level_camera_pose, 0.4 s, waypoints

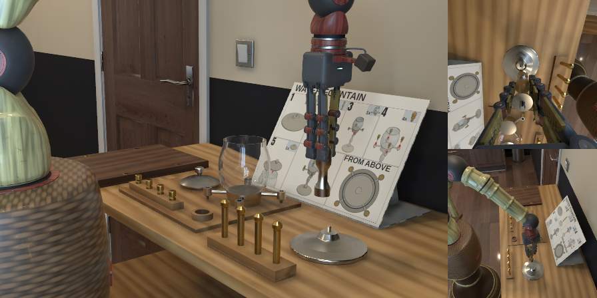R 189 244 1065, 0 100 1, -71 0 -71, 28. Camera 446, 0 23 97, 100 0 0
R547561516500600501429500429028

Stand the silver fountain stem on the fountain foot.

R551570514500600501436501423020
